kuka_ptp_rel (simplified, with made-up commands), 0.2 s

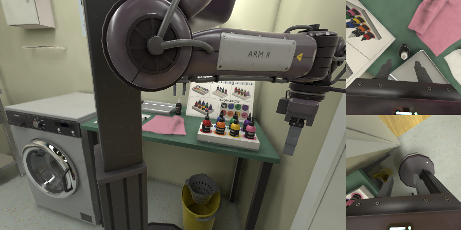R joints -37 -7 6 132 -17 -94 76, 264 -224 158, 0 0 -100, -93 -37 0, 49. L joints 3 3 42 96 4 -100 41, 363 501 145, 0 0 -100, -100 5 -1, 56. Torso joints 927. Base. Camera -159 -389 343, 45 83 -32, 88 -46 4

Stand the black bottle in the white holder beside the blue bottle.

L: PTP_REL {A1 -0.32, A2 -0.27, A3 -0.10, A4 -2.52, A5 0.23, A6 2.74, A7 0.10}
